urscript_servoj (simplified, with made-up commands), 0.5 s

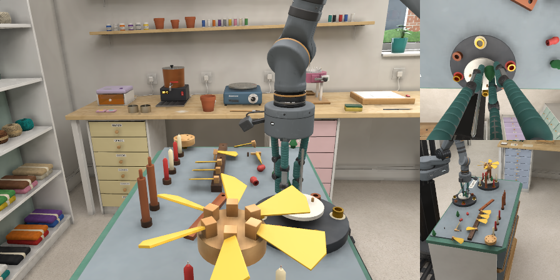R joints -52 54 31 132 -7 20 102, 434 111 909, -1 -1 -100, 96 -29 0, 27. Torso joints 810. Base. Camera 196 715 1256, 56 -76 -33, -81 -58 -4
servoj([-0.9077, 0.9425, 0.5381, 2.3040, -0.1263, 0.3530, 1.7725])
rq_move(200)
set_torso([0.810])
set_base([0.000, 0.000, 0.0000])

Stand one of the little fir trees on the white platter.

servoj([-0.9103, 0.9467, 0.5599, 2.3028, -0.1217, 0.3283, 1.7791])
rq_move(209)
set_base([0.000, 0.000, -0.0001])
